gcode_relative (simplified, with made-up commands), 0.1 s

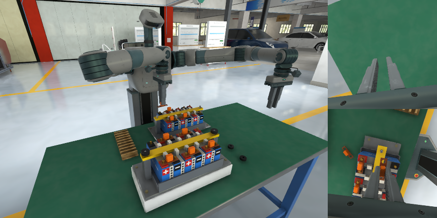R 371 -83 196, 0 -1 -100, -100 2 0, 13. L 699 422 178, 0 0 -100, -27 -96 0, 21. Base. Camera 1095 -490 538, -79 45 -42, 50 86 -2

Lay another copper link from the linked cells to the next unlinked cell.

T1 G91 G1 X-4.6 Y24.2 Z2.0 A-0.1 B-0.5 C-0.8 S0.4
T2 G91 G1 X0.0 Y0.4 Z-0.2 A0.0 B0.0 C0.0 S21.8
